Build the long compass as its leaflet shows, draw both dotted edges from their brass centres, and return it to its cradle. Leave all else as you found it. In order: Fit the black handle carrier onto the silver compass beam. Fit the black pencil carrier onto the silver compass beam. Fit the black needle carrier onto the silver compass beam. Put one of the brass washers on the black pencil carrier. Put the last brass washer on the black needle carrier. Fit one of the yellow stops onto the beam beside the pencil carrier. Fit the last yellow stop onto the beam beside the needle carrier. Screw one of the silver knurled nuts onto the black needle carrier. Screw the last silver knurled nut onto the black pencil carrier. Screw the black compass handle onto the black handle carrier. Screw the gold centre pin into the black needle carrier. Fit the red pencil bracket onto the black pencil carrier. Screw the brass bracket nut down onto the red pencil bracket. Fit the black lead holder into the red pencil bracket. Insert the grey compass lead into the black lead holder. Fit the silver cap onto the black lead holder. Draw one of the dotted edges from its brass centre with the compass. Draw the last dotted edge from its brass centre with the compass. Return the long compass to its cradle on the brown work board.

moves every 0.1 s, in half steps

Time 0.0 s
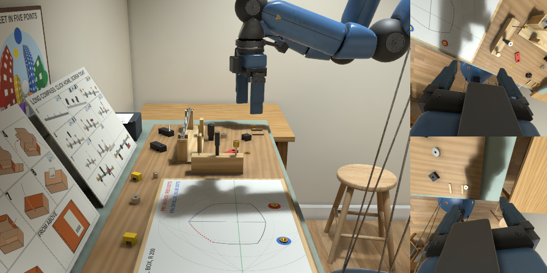C518 R540573622500600500476500597094e613539603 L525561496500600500476500597094e603521494

R500500500500500500460 L500500500500500500460
R501494494499500504460 L509496495500500502460
R502486482500502512460 L520492489499502506460
R507470463500504518500 L540486475498504512500
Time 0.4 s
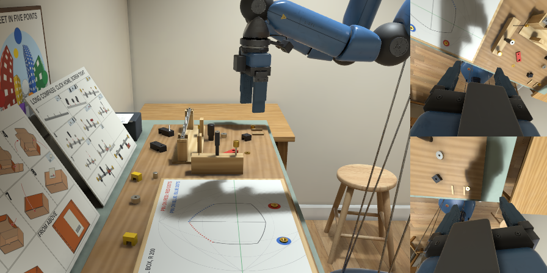C518 R540571620494600500478499597086e616540602 L528559495496600500478500597073e605523494

R512450439497506524500 L564478458497504520460
R517436422496508528462 L584470447497506524500
R521430410494508529500 L593466442496506526500
R519428408494508531500 L595466440496506526500
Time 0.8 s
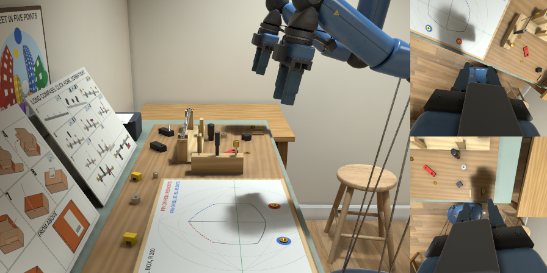C518 R544557602473596498484498599040e626542598 L546553483478597498482498598040e625535490

R516430411492508529500 L597466441496508526500
R515438423492506525500 L595466442495508523500
R511450437493506521500 L591468442493506523500
R508464457496504516500 L580470448495506520500
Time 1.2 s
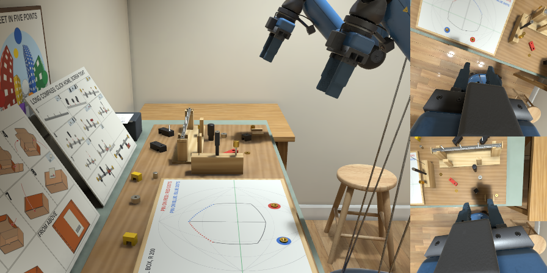C518 R547544586456589496489500599040e634542597 L567545471460591496487499599040e648541489

R506478473497502510500 L568476459496504516500
R502490486497502506500 L549482470496502512500
R499496496 L529490482497502508500
L514496490
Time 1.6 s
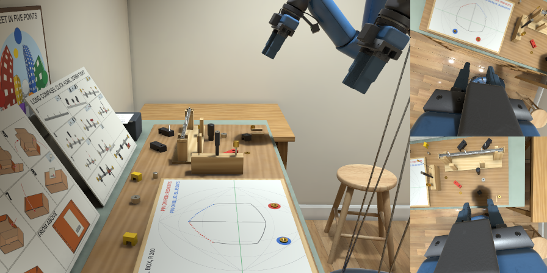C518 R548542584452588495490500600040e635542597 L576542465452588495490500599040e659542491

R498500500
L500498498500500500500
hold
L500500500
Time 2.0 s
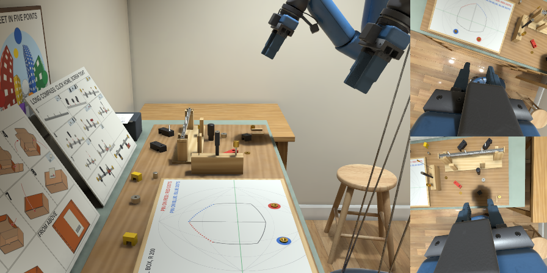C518 R547542584452588495490500600040e635542597 L576542464452588495490500599040e660542491

hold
hold
hold
hold
B504503497
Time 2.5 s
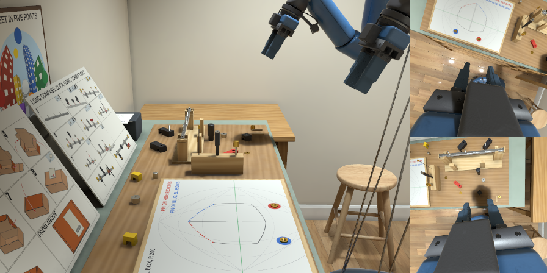C518 R547542584452588495490500600040e635542597 L576542465452588495490500599040e660542491

B510508491
B517513485
B523517480
B529520475
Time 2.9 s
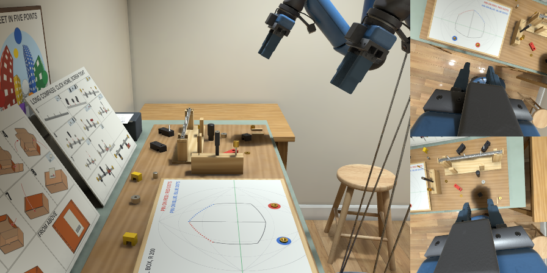C518 R543542582452588497495501600040e632542592 L566542462452588497495500600040e652542486

B533523472
B535526470
B536527468
B537526467
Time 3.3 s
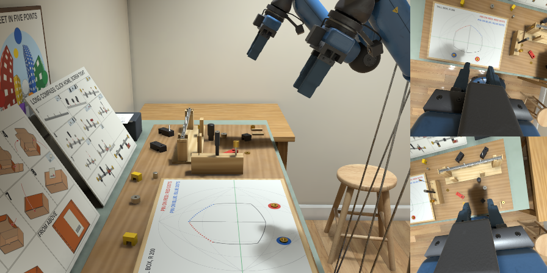C518 R533542579452588502505500600040e623543581 L544542457452588502504500600040e634542473

L502498500 B536525468
B534524470
B531522473
B526519477
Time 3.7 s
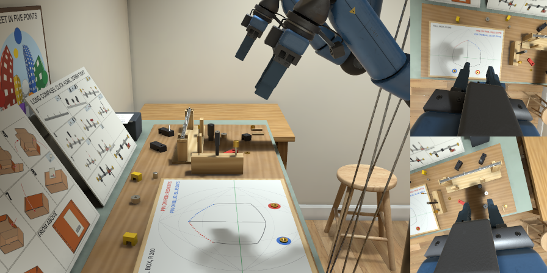C518 R524542577453588506514500599040e614542571 L524542455453588506513500599040e614542463

B520515482
B514511487
B508506493
hold
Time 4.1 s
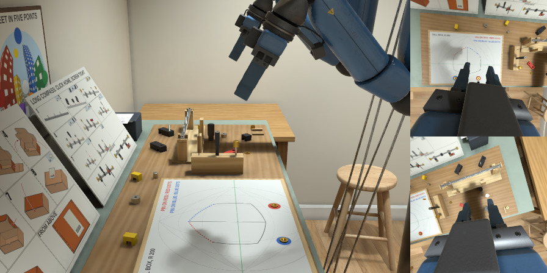C518 R521542577453588508517500599040e609542567 L517542454453588508517500599040e605542459

hold
hold
hold
hold
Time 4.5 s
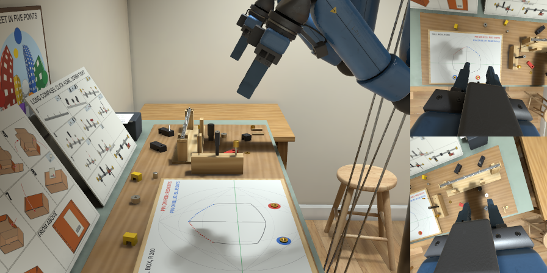C518 R522542578453588508517500599040e609542567 L518542455453588508517500599040e605542459

hold
R500512498496504497500
R506528501493512493500
R513552506488522488500
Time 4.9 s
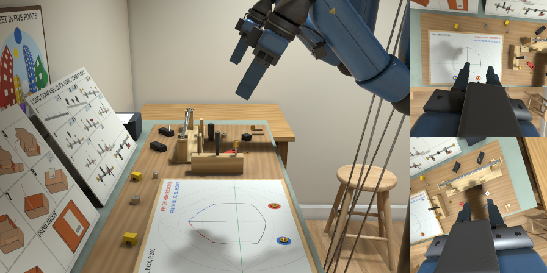C518 R522546577456590507523503597040e610543567 L517542455453588508517500599040e605542459

R517576506482532483500
R519598507479542479500
R521610507479548475500
R523616507482552471500
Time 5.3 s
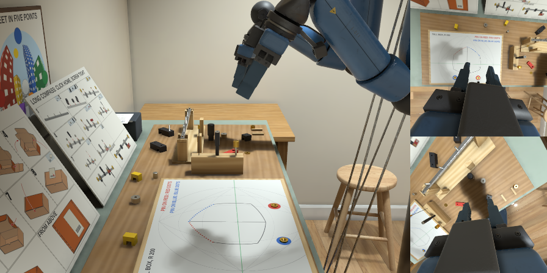C518 R527569579475597504555511583040e614542566 L518542455453588508517500599040e605542459

R523614505484552472500
R522606505487550474500
R519596507491546477500
R517580506493536481500
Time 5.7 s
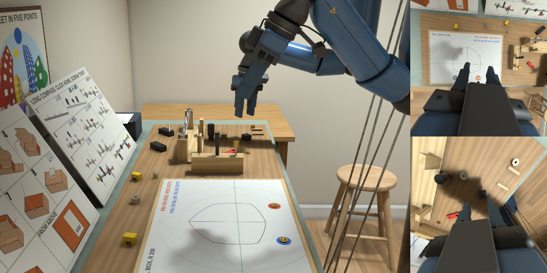C518 R531592580496600501582503557040e612542567 L518542455453588508517500599040e605542459

R512562504496524487500
R506540501499512494500
R502524498500504498500
R500512498
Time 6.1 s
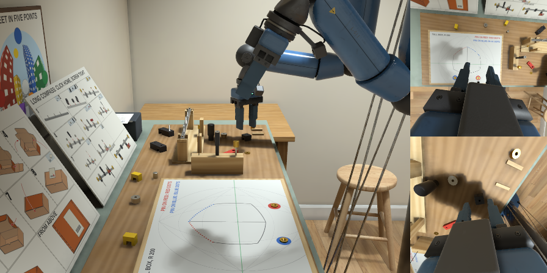C518 R532600580500600500587500549040e611543567 L518542455453588508517500599040e605542459

R500504500
hold
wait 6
R502500500
hold
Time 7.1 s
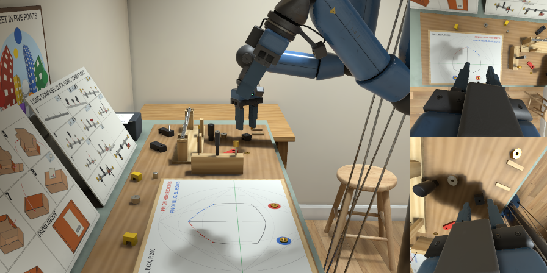C518 R532600581500600500587500550040e611543567 L518542455453588508517500599040e605542459

hold
R500498500
hold
R500502500
R502514500500498500500
R502528500500496500500
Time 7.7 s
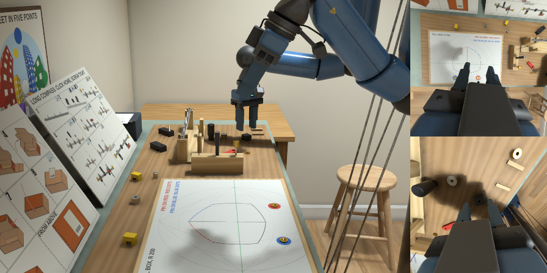C518 R532602581500600500587500550040e611543567 L518542455453588508517500599040e605542459

R502530500
R502526500
R502514500
R500504500
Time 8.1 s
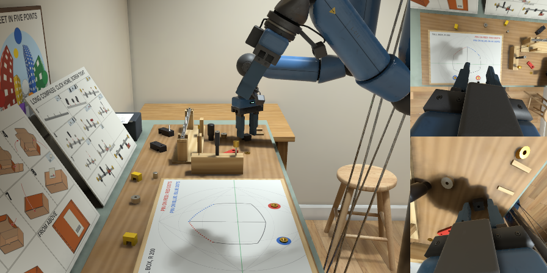C518 R533607581500600500586500551040e611543567 L518542455453588508517500599040e605542459

hold
R500500500500500500460
hold
hold
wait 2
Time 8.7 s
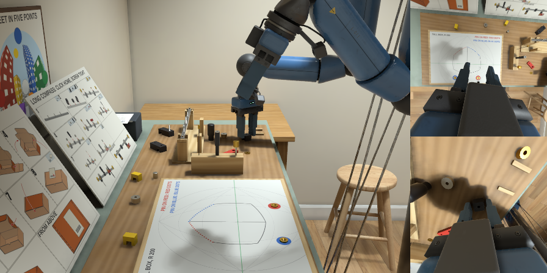C518 R533607581500600500586500551028e611543567 L518542455453588508517500599040e605542459

hold
hold
hold
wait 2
R498484500500498500500
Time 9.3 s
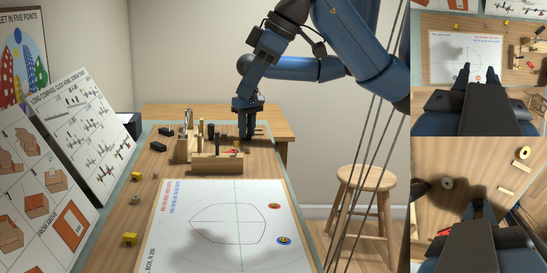C518 R533607581500600500586500551023e611543567 L518542455453588508517500599040e605542459

R494468499500496500500
R475454494500486500500
R451446487500472500500
R426444480500458500500
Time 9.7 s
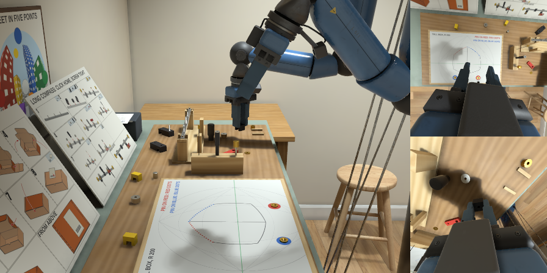C518 R525596579500600500577500564023e606542567 L518542455453588508517500599040e605542459

R409446475498448500500
R399446474498442500500
R399446474500442500500
R401446474500442500500
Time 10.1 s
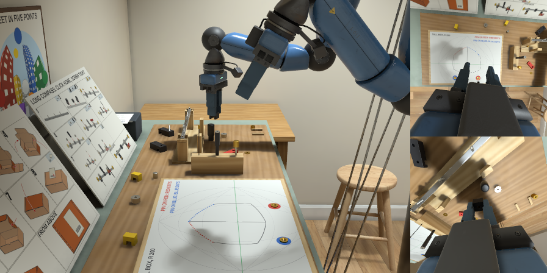C518 R503585573500600500542500591023e585539569 L517542455453588508517500599040e605542459

R405446475500444500500
R418454479500452500500
R434466483500462502500
R453492487500472502500
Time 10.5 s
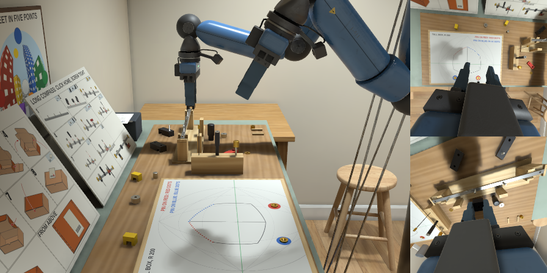C518 R486576568500600500510500600023e566531568 L517542455453588508517500599040e605542459

R469516492500482502500
R484524498500490500500
R494520499
R500512500
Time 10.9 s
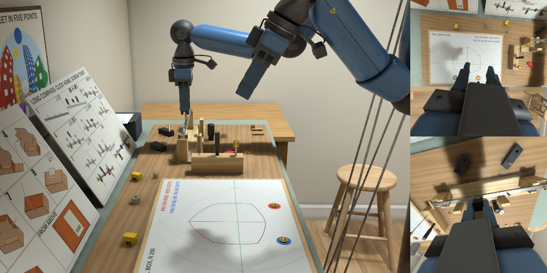C518 R483581568501600500503500600023e562528567 L518542455453588508517500599040e605542459

hold
hold
R500500500
hold
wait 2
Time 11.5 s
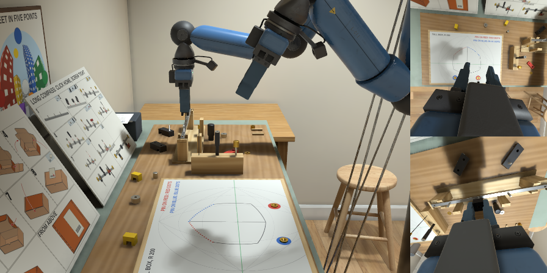C518 R483581568500600500503500600023e563529567 L518542455453588508517500599040e605542459

R502510500
R502520500
R502530500502500502500
R500534500
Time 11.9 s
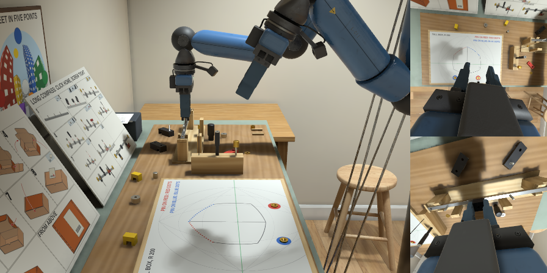C518 R483586568500600500503500600023e563529567 L518542455453588508517500599040e605542459

R500532500
R500524500
hold
R502510500
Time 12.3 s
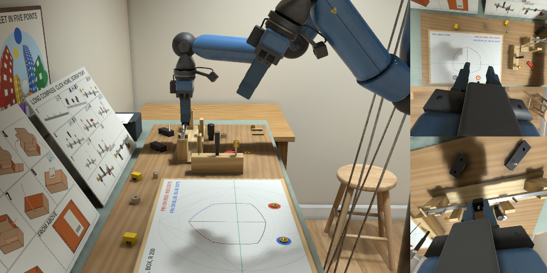C518 R483589568499600501503499600023e563529567 L518542455453588508517500599040e605542459

hold
hold
R502518500
R502524500
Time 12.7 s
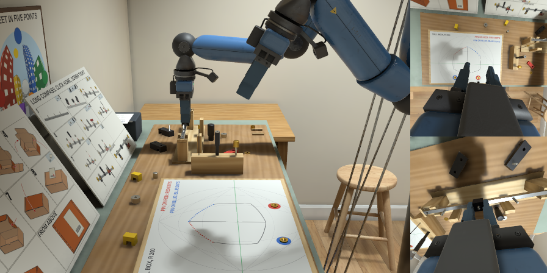C518 R483590568499600501503499600023e563529567 L518542455453588508517500599040e605542459

R502530500
R502534500
R502540500
R502546500
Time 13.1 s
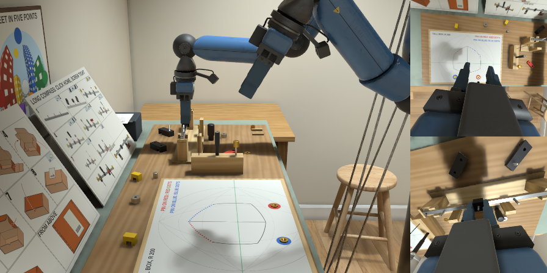C518 R483591568498600501503499600023e563528567 L519541455452587508517500599040e605542459

R502548500
hold
R502536500
R502524500
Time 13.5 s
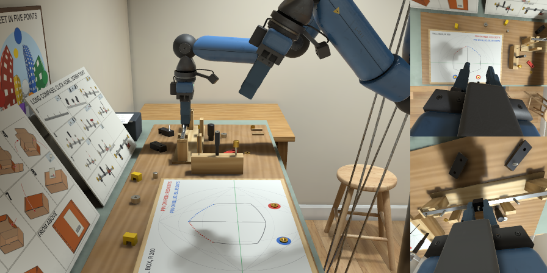C518 R483591568498600501503499600023e563529567 L519542455452588508517500599040e606542459

R502512500
R502502500
hold
R502500498
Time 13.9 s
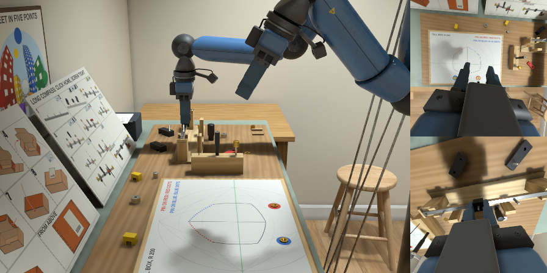C518 R483591568500600501503499600023e563529567 L517542455453588508517500599040e605543459

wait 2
R500500500
hold
R500498500498500500500
R500498500498500500513
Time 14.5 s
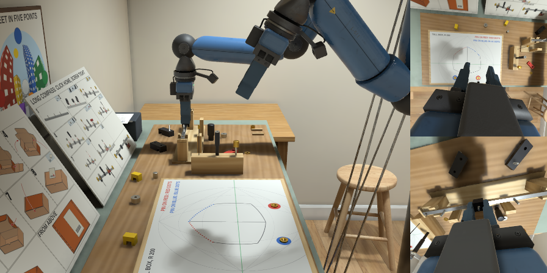C518 R483591568500600501503500600023e563529567 L518542455453588508517500599040e605542459

hold
hold
hold
hold
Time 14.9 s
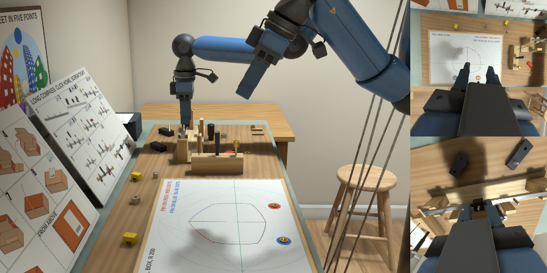C518 R483590568500600500503500600036e563529567 L518542455453588508517500599040e605542459

hold
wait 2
R500488500
R500472502500500500504
R497456506500504500500
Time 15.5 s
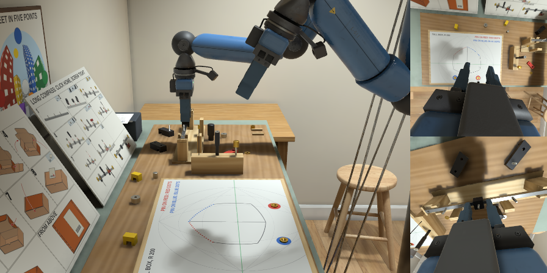C518 R483587568500600500503500600036e563529567 L518542455453588508517500599040e605542459

R490448515500510500500
R477452535500522500500
R464462556500536500500
R452464570500548500500
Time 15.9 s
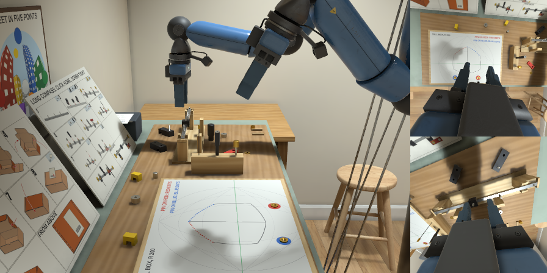C518 R478577575499600500520500598040e558526570 L518542455453588508517500599040e605542459

R445460579500556500500
R447460577500554500500
R454464570500548500500
R464470558500540500500
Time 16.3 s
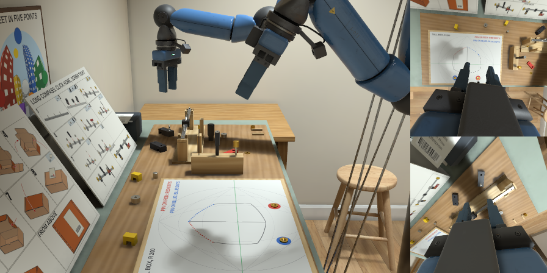C518 R467569592500600500557500582040e546514578 L517542455453588508517500599040e605542459

R472474543502530500500
R482482528502520500500
R488490516500512500500
R495496509
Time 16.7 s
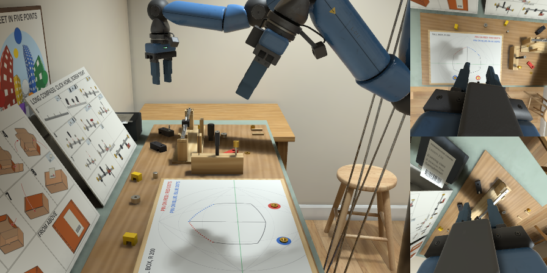C518 R462565599500600500570500571040e540507582 L518542455453588508517500599040e605542459

hold
hold
hold
R500504498 L500502500
